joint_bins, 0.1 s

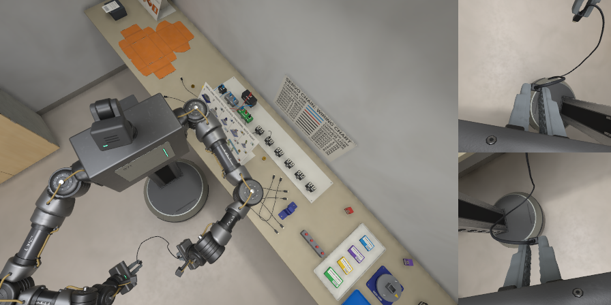R joints 80 59 -86 114 -70 17 59, 420 -277 1111, -15 47 -87, 98 0 -17, 12. L joints 85 4 -82 82 -71 9 82, 494 -96 1159, -16 -47 -87, -98 0 18, 12. Torso joints 929. Base. Camera 497 71 2284, -24 23 -94, 56 83 6

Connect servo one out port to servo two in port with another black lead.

128 128 128 128 128 128 129 0 128 128 128 128 128 128 128 0 128 130 128 131
